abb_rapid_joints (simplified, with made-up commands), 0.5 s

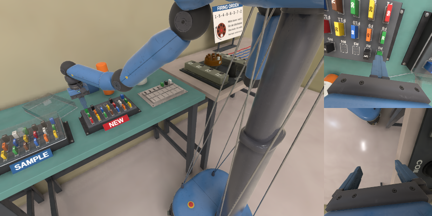R joints 69 3 110 0 -114 7, 213 -553 48, 0 0 -100, 97 24 0, 94. L joints 31 44 55 0 -99 -31, 597 521 87, 0 0 -100, 0 100 0, 0. Torso joints 829. Base. Camera -300 568 614, 68 -42 -60, -56 -82 -6
T_ROB_R: MoveAbsJ [68.9,3.4,110.5,0.2,-114.0,7.4], v10, fine, tool0;
T_ROB_R: g_MoveTo 94.0;
T_ROB_L: MoveAbsJ [30.6,44.1,54.7,0.0,-98.9,-30.8], v10, fine, tool0;
T_ROB_L: g_MoveTo 0.0;
Set_torso [829.4];
Set_base [0.0,0.0,0.0];

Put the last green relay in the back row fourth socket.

T_ROB_R: MoveAbsJ [68.7,3.4,110.5,0.1,-114.0,7.6], v10, fine, tool0;
T_ROB_L: MoveAbsJ [22.7,36.5,69.6,0.1,-106.1,-22.9], v200, fine, tool0;
T_ROB_L: g_MoveTo 25.0;
Set_base [-0.4,-0.2,0.0];
